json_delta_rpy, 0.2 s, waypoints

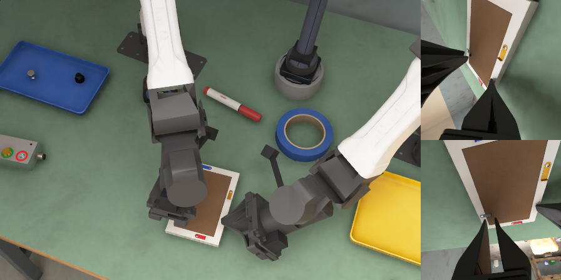R 381 -83 35, 35 6 -94, -17 99 0, 14. L 364 -2 23, 45 -65 -61, -12 63 -76, 0. Camera 698 131 905, -46 -22 -86, -43 90 -1

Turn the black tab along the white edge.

{"right": {"position": {"x": 1.6, "y": 0.0, "z": -3.2}}, "left": {"position": {"x": 0.0, "y": 0.3, "z": -0.1}, "rotation": {"roll": -0.2, "pitch": 0.1, "yaw": 0.0}}}
